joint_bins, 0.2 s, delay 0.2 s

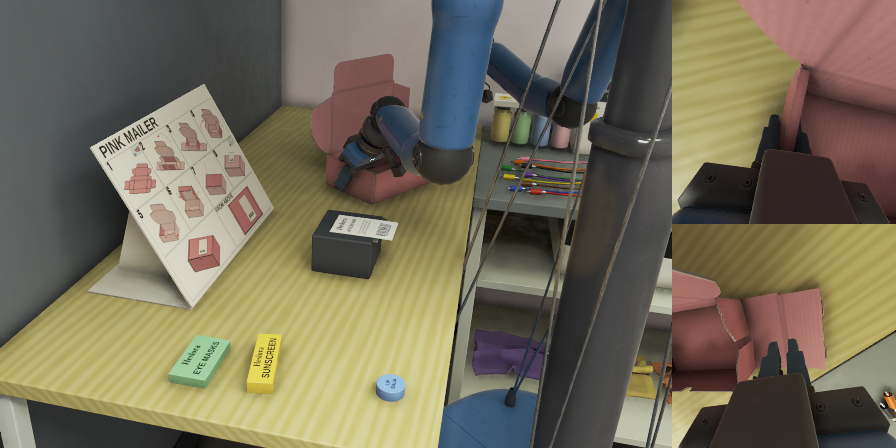R joints 6 10 99 13 -96 -14, 540 -215 102, 23 19 -95, 20 -97 -15, 12. L joints -23 -2 94 -19 -67 39, 513 105 25, 51 11 -85, 22 -98 1, 15. Torso joints 697. Base. Camera -668 979 617, 73 -53 -43, -57 -82 3

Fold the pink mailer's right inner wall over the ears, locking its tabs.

137 143 92 125 130 118 33 128 128 129 128 128 128 22 128 128 128 128
